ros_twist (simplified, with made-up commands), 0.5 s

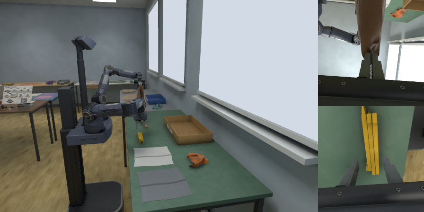R 420 -78 109, 0 9 -100, -100 -3 0, 49. L 453 243 414, 2 -95 -32, 100 2 -1, 2. Base. Camera 313 -1622 688, 17 95 -25, 99 -17 0

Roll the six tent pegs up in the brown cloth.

right_twist: {linear: {x: 0.013, y: 0.050, z: 0.047}, angular: {x: 0.54, y: 0.01, z: 0.00}}
right_gripper: {position: 0.053}
left_twist: {linear: {x: 0.000, y: -0.001, z: 0.000}, angular: {x: 0.00, y: 0.00, z: 0.00}}
left_gripper: {position: 0.000}
cmd_vel: {linear: {x: 0.000, y: 0.000}, angular: {z: 0.000}}
